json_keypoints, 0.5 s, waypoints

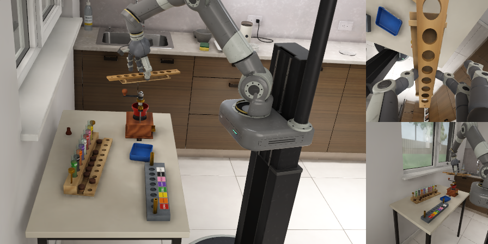R 359 -486 305, -24 -5 -97, 15 -99 2, 35, tips 0 -31 175, 30 95 176, 0 28 178, -30 94 176. Base. Camera 887 1380 1059, -33 -83 -45, -94 33 9
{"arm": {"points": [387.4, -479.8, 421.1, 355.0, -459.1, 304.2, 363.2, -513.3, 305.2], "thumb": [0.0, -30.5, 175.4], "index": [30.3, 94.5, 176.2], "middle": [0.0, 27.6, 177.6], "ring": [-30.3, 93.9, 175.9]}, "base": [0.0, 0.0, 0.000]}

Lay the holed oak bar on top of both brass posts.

{"arm": {"points": [366.9, -607.4, 421.4, 341.8, -586.2, 304.2, 335.8, -626.1, 305.2], "thumb": [0.0, -11.4, 169.4], "index": [30.3, 94.3, 176.2], "middle": [0.0, 0.2, 167.5], "ring": [-30.3, 94.0, 175.9]}, "base": [0.1, 0.0, 0.000]}
